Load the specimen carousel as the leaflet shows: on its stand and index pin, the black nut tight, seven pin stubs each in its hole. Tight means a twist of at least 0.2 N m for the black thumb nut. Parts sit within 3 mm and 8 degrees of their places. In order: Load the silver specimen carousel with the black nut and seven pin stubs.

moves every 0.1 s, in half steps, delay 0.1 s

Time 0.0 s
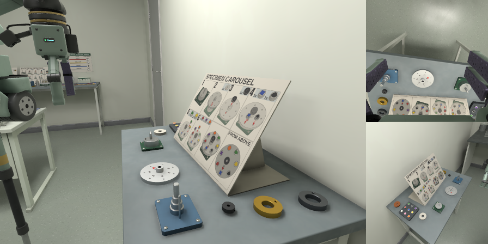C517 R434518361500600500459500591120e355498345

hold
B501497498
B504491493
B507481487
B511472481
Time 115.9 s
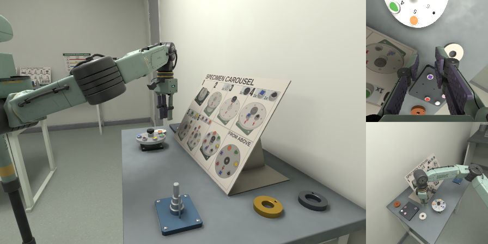C517 R485551455499600500427499568027e453508370

R557536576500512498500
R542552553502508498500
R524556526
R511546507e504516502
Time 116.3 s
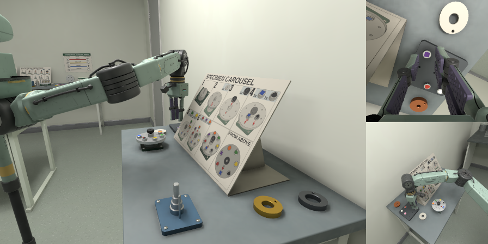C517 R495556468499600500432499574027e458512388

R502526502e499506492
R500506500
hold
hold
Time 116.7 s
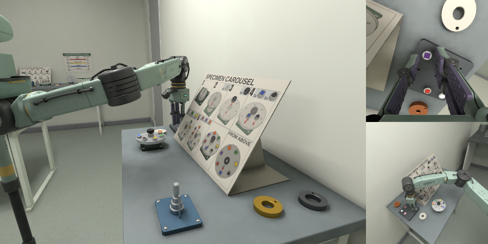C517 R496562469499600500433499574027e459514388

R500512500
R498522500
R500526498
R500522498
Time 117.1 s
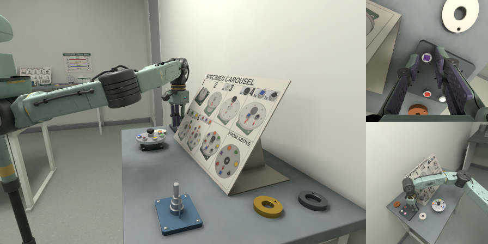C517 R496564469500600500433499574027e459515387

R500514500
hold
hold
R500500500500500500483
hold
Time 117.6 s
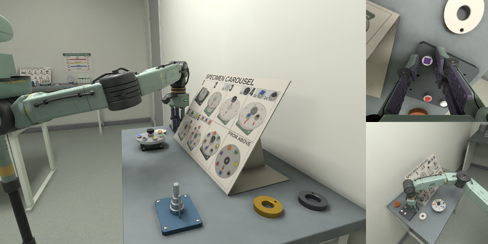C517 R496567469500600500433499574027e459517387

hold
hold
hold
hold
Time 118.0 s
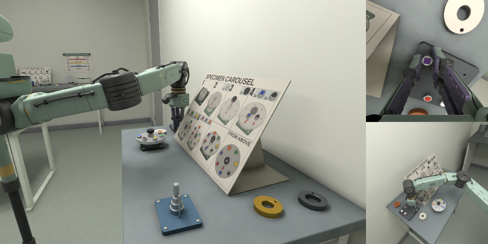C517 R496567469500600500433499574016e459517387

hold
hold
R500496500
R500480500
R498460498
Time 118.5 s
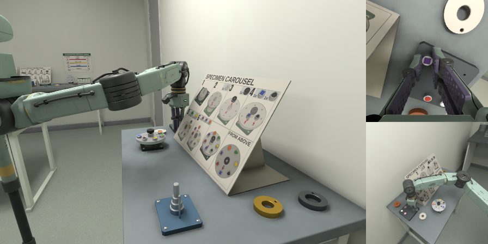C517 R496567469500600500433499574016e459517387

R487434487e489462489
R474418470
R452426447500504500500
R433450428498510500500
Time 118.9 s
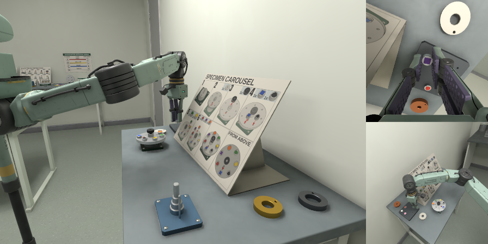C517 R494555466500600501433500574016e457510385

R424480417498514502500e468482406
R420496413498514502500e463490400
R424516417500510502500e464506406
R433530430500506502500e467514420
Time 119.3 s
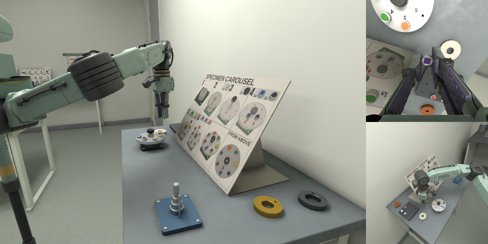C517 R479549451501600500439500579016e451506366

R457540457498504504500
R481538479
R496528494
hold
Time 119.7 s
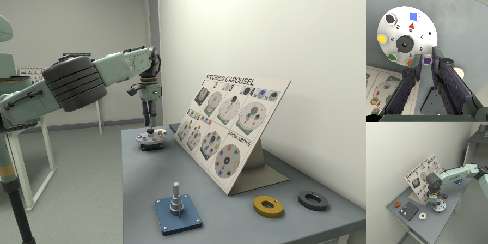C517 R470555441500600500441500581016e447509355

hold
hold
R500502500
R500506500
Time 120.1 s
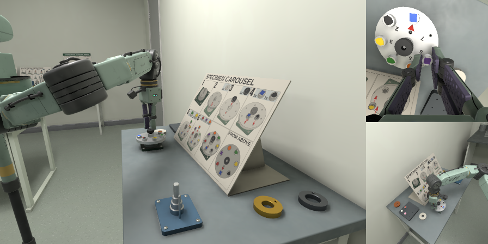C517 R470557441500600500441500581016e447510355

R500508500
R500508502
R500508500
R500510500
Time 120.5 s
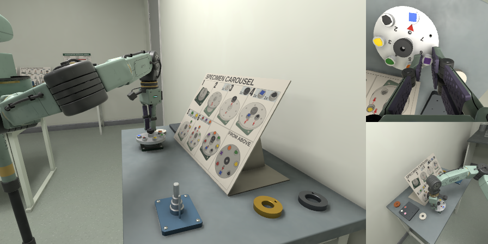C517 R470559441500600500441500581016e447511354

R500510500
R500512500
R500512500500500500500
R500506498
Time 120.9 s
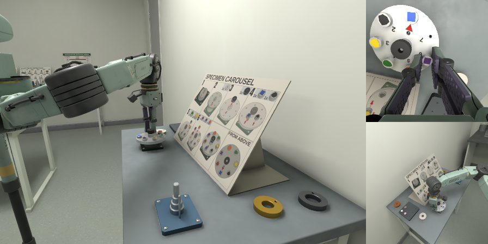C517 R470561441500600500441500581016e447512354

R500504498
hold
hold
R500500500500500500500
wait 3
R500500500500500500511
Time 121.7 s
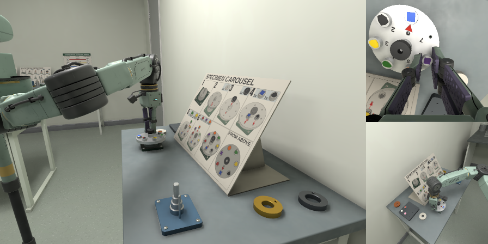C517 R470561441500600500441500581016e447513354

hold
hold
hold
R500494500
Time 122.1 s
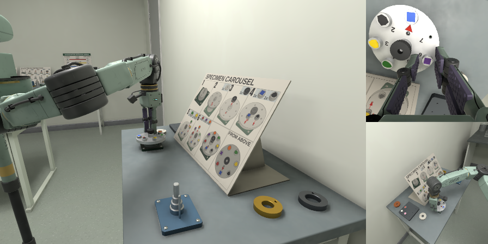C517 R470561441500600500441500581027e447513354

R500480500
R509466507
R526456526
R545460549500504500500
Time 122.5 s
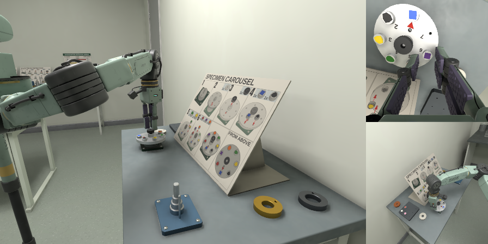C517 R471556442500600501441500581027e447511355

R563470566498510500500e529476580
R573484577500512500500e532482592
R578494581500514500500e528490594
R580500583500514498500
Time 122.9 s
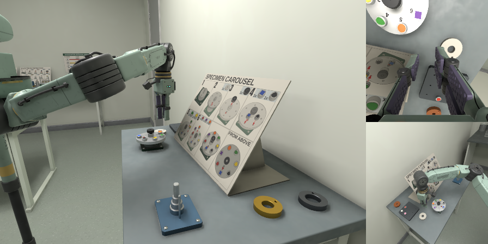C517 R484550455499600500447499585027e453507370

R578502581500514498500
R578504579502514498500
R578510579502514498500e509508610
R573522577500514496500e501508610
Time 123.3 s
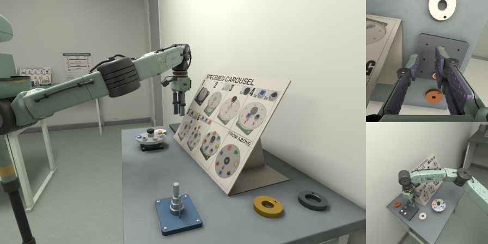C517 R498551470498600500454499589027e458508392

R565538568
R550550553500504496500
R528552526
R511540509
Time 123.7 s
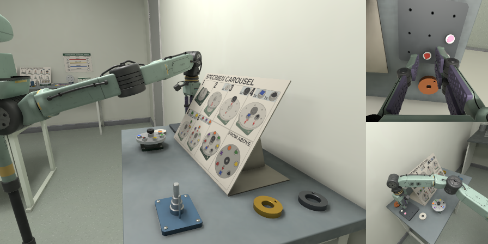C517 R511558484499600499460500592027e458512413

R504520500502500498500
hold
hold
hold
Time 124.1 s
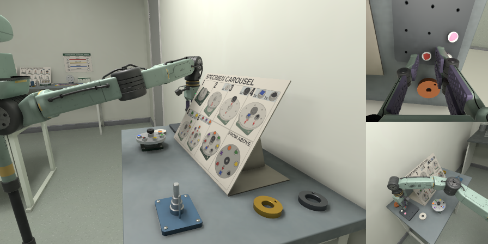C517 R512562485500600500460500592027e458515413

R502512500
R502522498
R502526498
R500522498
R500514500
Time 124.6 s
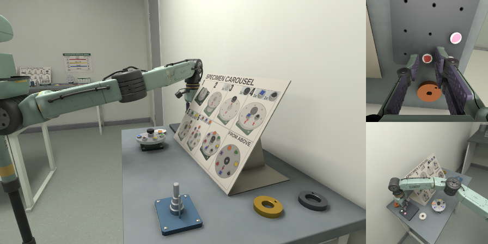C517 R512566484500600500460500592027e459516413

hold
hold
R500500500500500500483
hold
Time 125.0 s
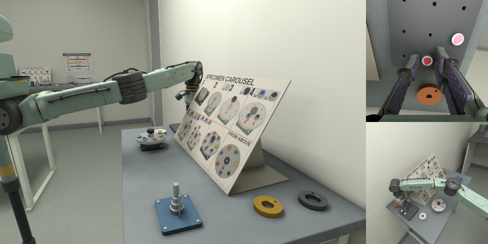C517 R512567484500600500460500592027e459517412

hold
hold
hold
hold
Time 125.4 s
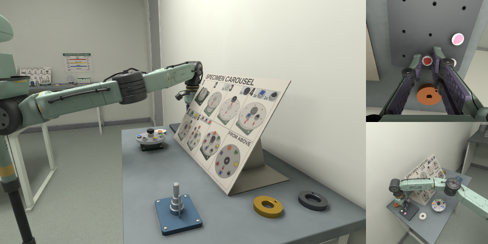C517 R512567484500600500460500592016e459518412

hold
hold
R500496500
R500482500
R498462498
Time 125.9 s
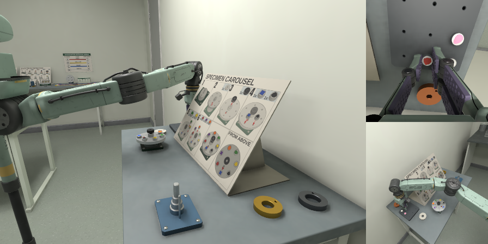C517 R512567484500600500460500592016e459517412

R489438489e493464488
R476424476e492454466
R455428455e496456434
R434448438e498468408
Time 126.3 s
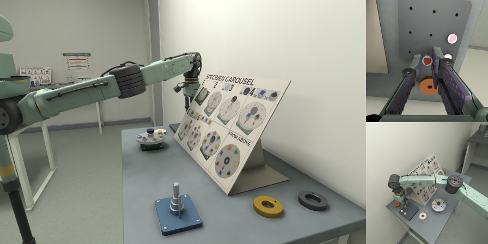C517 R511558483500600500460500592016e458511410

R423470427e492476388
R419486423e489486391
R416496421e483492391
R416500419e479494397
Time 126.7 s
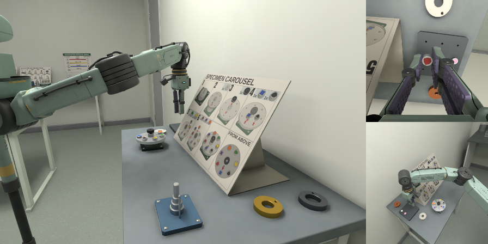C517 R496549469501600501460500592016e457506389

R417500421e473496402
R417502423e470500408
R417506421e464502410
R419508423e462506414
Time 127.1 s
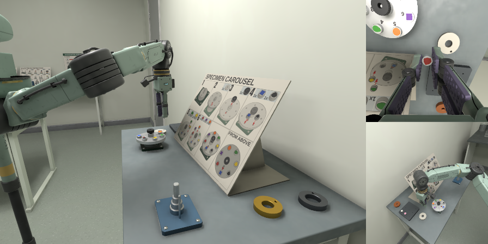C517 R481548455501600501460500592016e451504368

R427518431e463510422
R438530440
R459538461
R481536483
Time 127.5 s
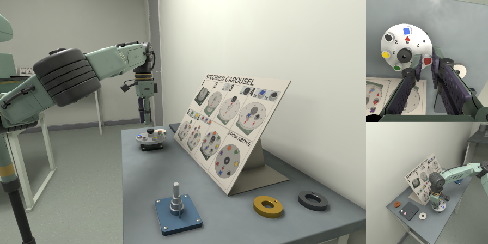C517 R464552438501600500460500592016e443506351

R494524498
R498510500
hold
hold
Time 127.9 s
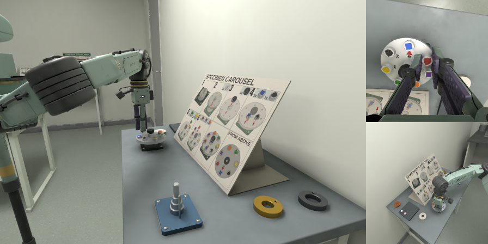C517 R461557436500600500460500592016e443509349

R500504500
R500506500
R500510500
R500510500
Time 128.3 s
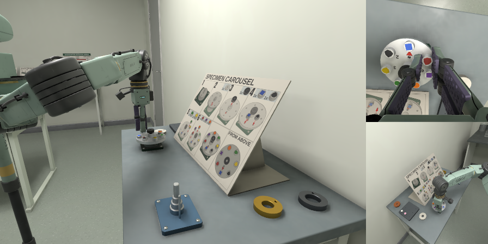C517 R461558436500600500460500592016e443510349

R500510500
R500508500
R498508500
R498512500
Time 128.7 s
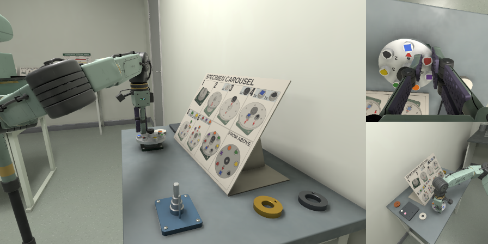C517 R462559436500600500460500592016e443510348

R498512500
R498508500
hold
hold
R500500500500500500500
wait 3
R500500500500500500511
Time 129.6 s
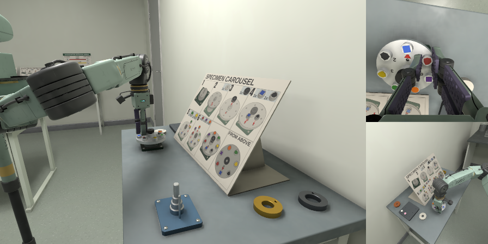C517 R462561436500600500460500592016e443511348

hold
hold
hold
R500496500
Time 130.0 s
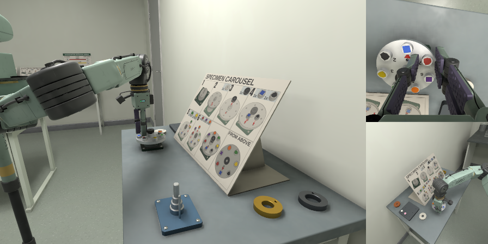C517 R462561436500600500460500592027e443511348

R500484500
R500464500
R500438498
R504418496500500500533
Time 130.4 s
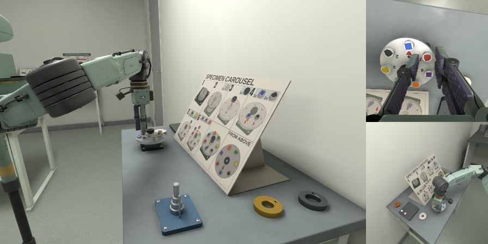C517 R461556436500600500460500592027e443510349

R513406489e489456509
R523410484e487456509
R533416478
R536430475
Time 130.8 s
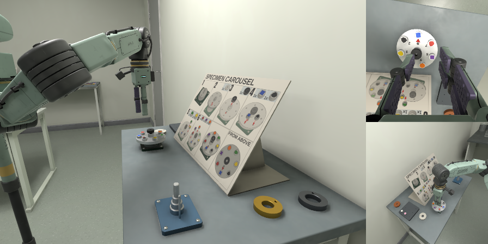C517 R465538434500600501461500592046e441502350

R531450480
R519470487498500500500
R510486493
hold
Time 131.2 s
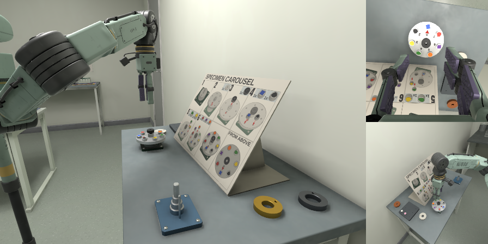C517 R470528430500600500460500592060e440499351

hold
hold
hold
hold
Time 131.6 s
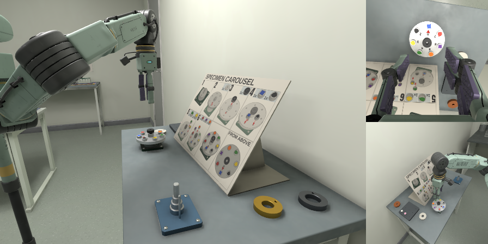C517 R470528430500600500460500592060e440499351

hold
hold
hold
hold
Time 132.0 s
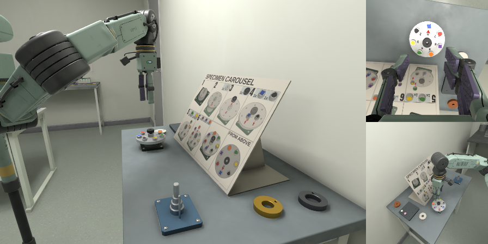C517 R470528430500600500460500592060e440499351

done
